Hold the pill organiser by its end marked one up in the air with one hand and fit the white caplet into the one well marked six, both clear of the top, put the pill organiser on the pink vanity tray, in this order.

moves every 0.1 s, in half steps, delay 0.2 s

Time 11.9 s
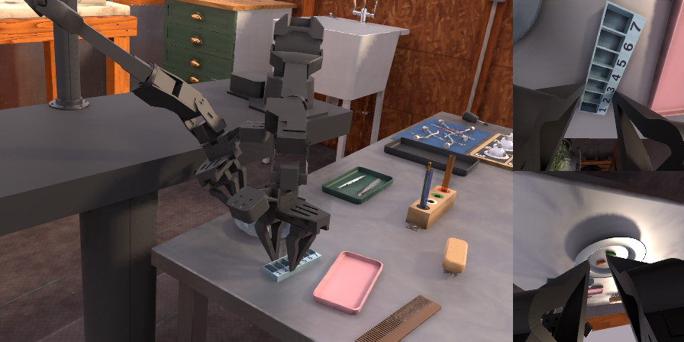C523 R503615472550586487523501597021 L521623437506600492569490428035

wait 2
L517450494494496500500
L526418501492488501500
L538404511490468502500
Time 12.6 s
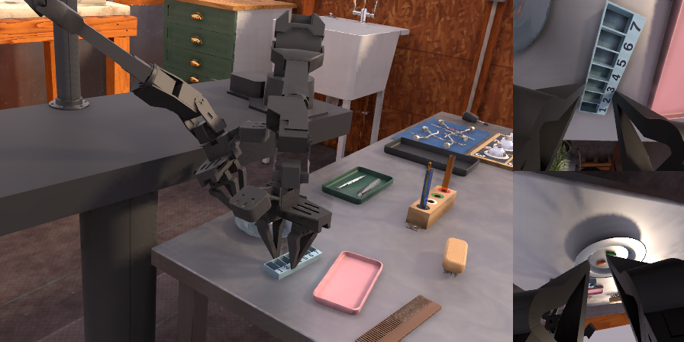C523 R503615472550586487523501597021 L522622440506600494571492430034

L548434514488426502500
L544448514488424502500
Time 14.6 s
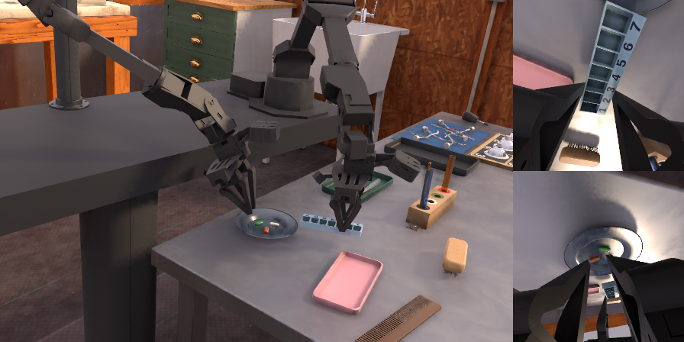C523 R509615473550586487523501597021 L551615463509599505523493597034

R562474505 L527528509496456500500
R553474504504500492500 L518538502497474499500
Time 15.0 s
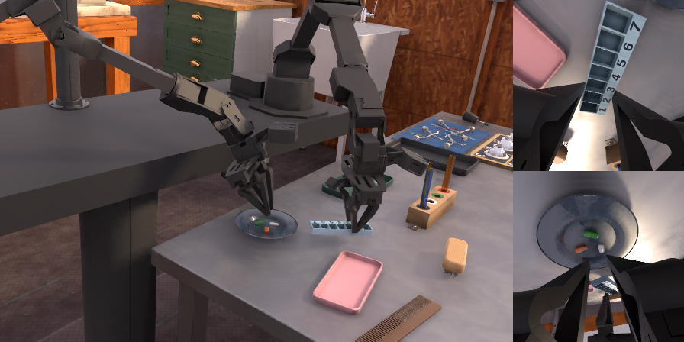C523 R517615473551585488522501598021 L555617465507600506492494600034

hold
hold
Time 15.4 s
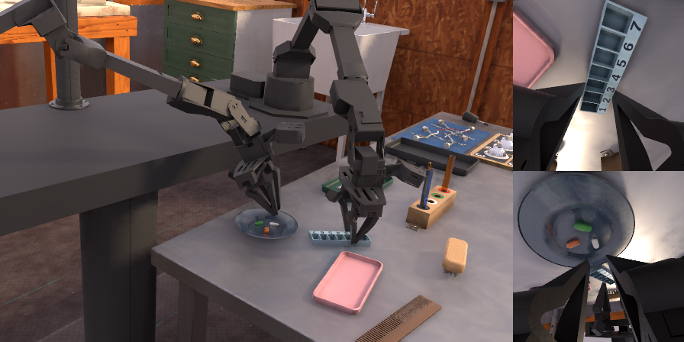C523 R520615474551585488522500598021 L555622466507599508489493599034

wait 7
L503478486496500500518
hold
hold
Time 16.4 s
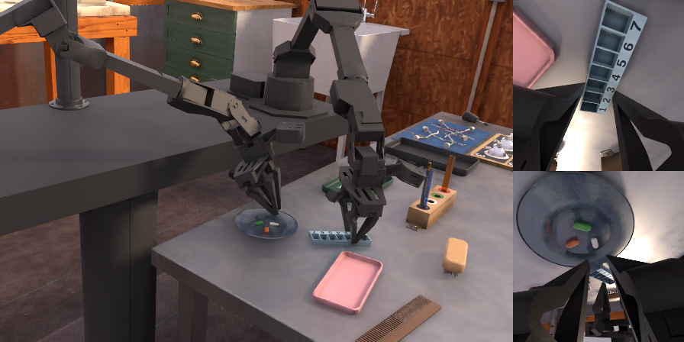C523 R520615474551585488522500598021 L555622466507599508489493599034

L503478484493500498500
hold
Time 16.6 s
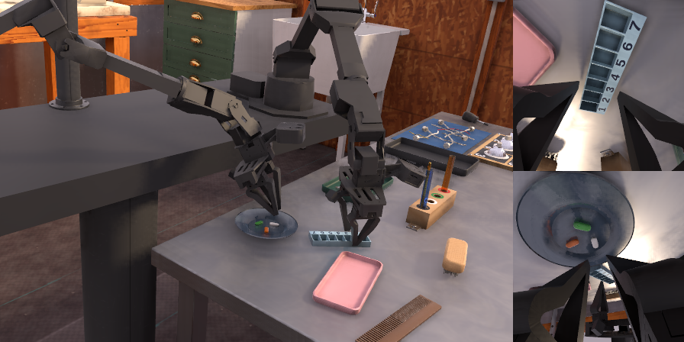C523 R520615474551585488522500598021 L555622466507599508489493599052

L507482485493500503500
L512486487492500512500
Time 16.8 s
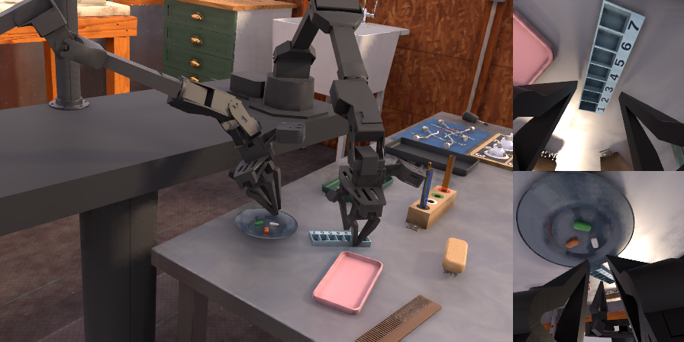C523 R520615474551585488522500598021 L555622467507599508489493599052

L517488489489500523500
L525488493489498532500
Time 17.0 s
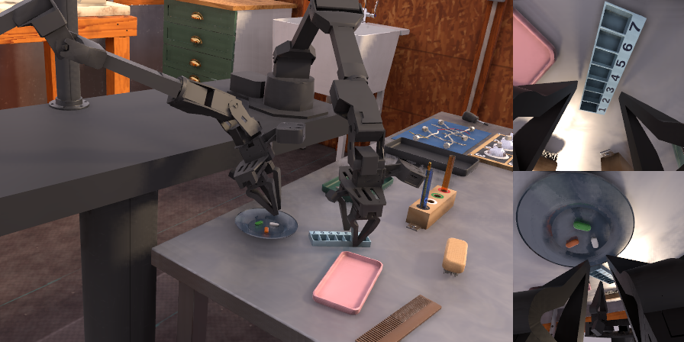C523 R520615474551585488522500598021 L555622466506600508489493599052

L528488494489496538500
L525486493489496540500
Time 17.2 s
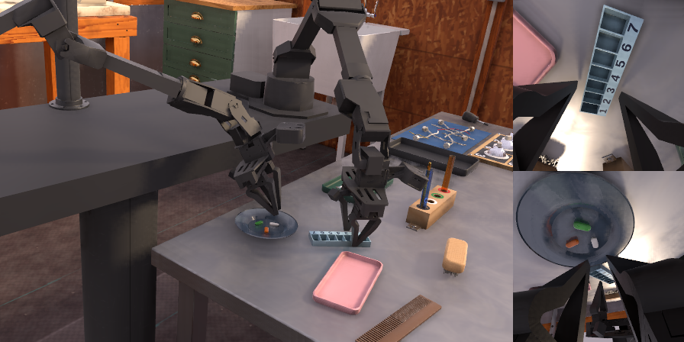C523 R520615474551585488522500598021 L555623466500600506491494599052

L522484490488498543500
L521480488486498544500
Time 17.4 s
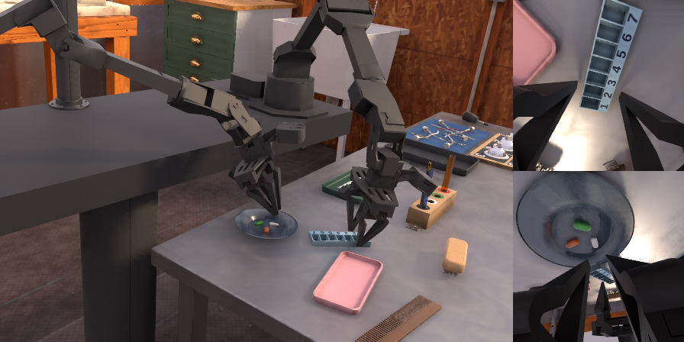C523 R520615474551585488522500598021 L557623467492600505491495599052

R514480503502502493500 L521480488488498541500
R515492511501502491500 L521480488489498538500
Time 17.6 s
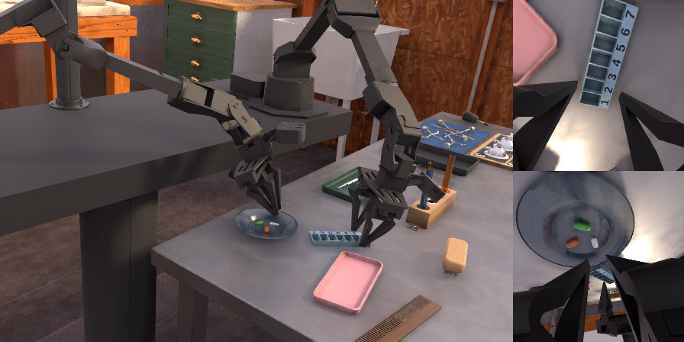C523 R520615474551585488522500598021 L558623467477597503492495600052

R516502513 L519480487489498532500
R514504516 L514482486489498528500
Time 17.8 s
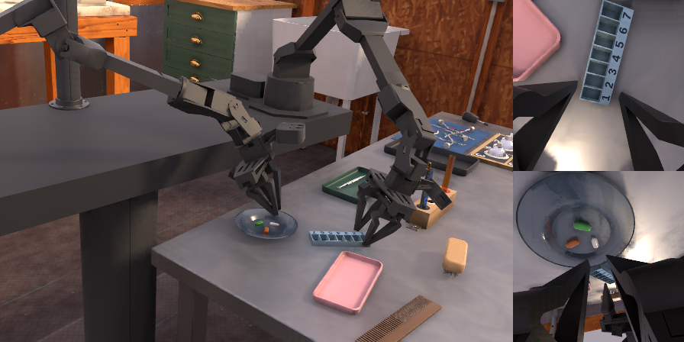C523 R520615474551585488522500597021 L560623467466594501492496600052

R513500517 L512486487491498521500
R513494517 L510492488492498514500
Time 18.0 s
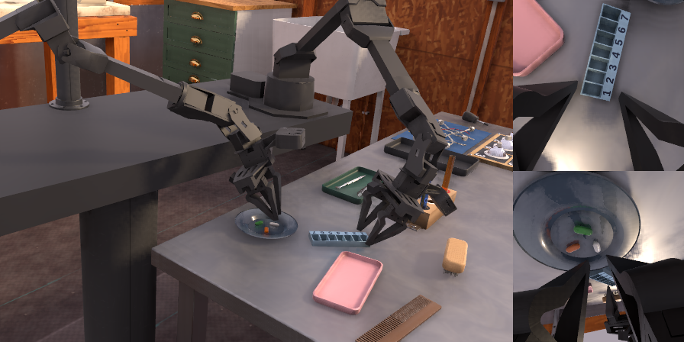C523 R520618473552585487524501597021 L561623468458591499492497600052

R514486514 L508494488
hold
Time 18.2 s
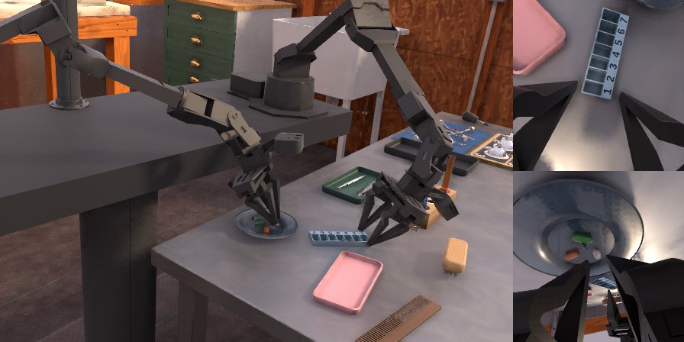C523 R520620474552585487523501597021 L561623468452588498492498600052

hold
L510484486494500500500
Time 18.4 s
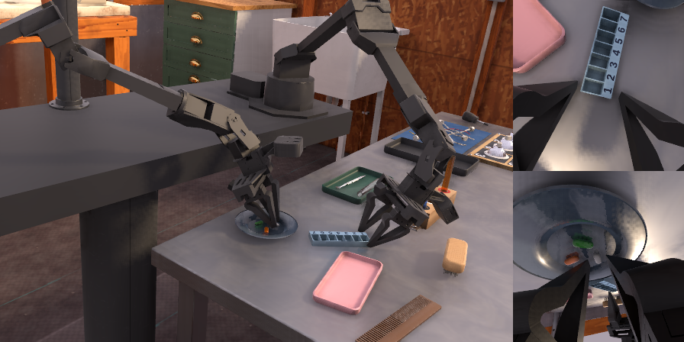C523 R520621474552585487523501597021 L561624468450587498491498600052

hold
R514472514504500492485 L510484486496500500460
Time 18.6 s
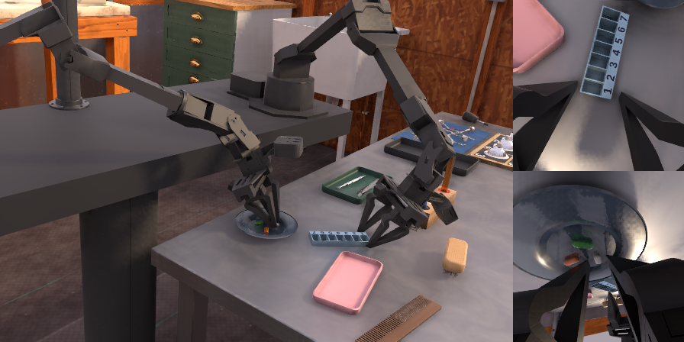C523 R520621474552585487523501597021 L561624468450587498491498600052

L510484486496500500460
L510484488495500498462
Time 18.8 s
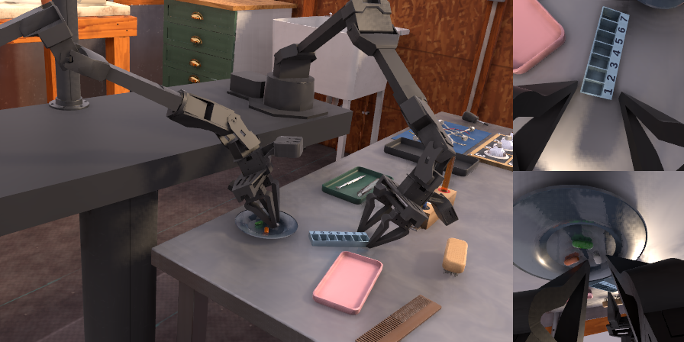C523 R520621474552585487523501597021 L561624468450587498492498600052

R514472514502498493497
hold
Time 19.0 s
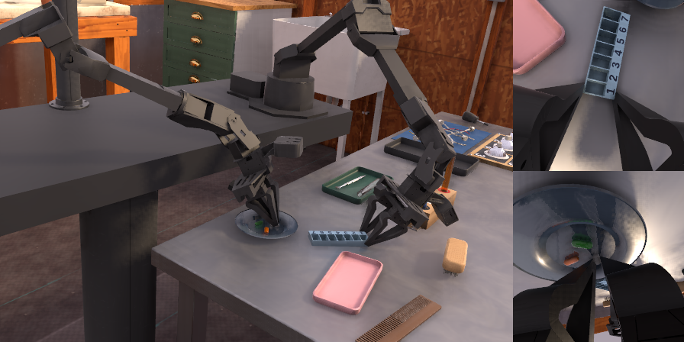C523 R520621474552584487524500597006 L561624467450586498492498600035

hold
hold
hold
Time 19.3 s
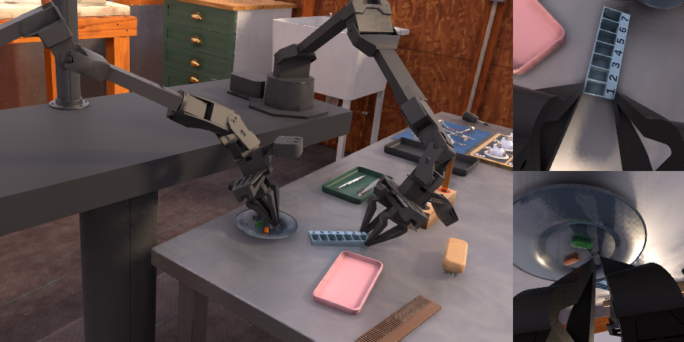C523 R520621474552584487524500597006 L561624467450586498492498600034

R511436513 L510456488
R512398510504498492500 L508428488494496496500
R516354503505502492500 L496398484492494496500
R522318490510508492500 L482376475490490497500
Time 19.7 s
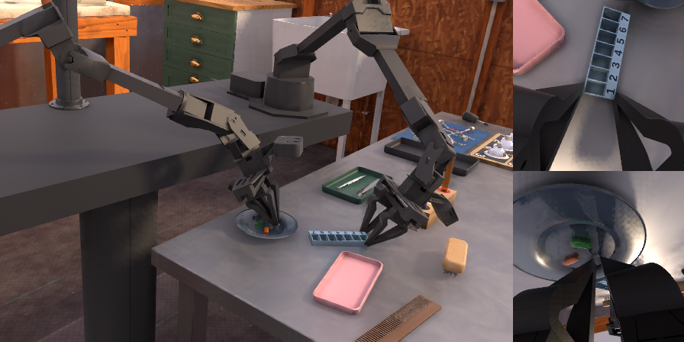C523 R520621474552584487524501597006 L561624467450586498492498600034

R518322468518524497500 L460382466490482497500
R514342441527538505500 L440398459492474496500
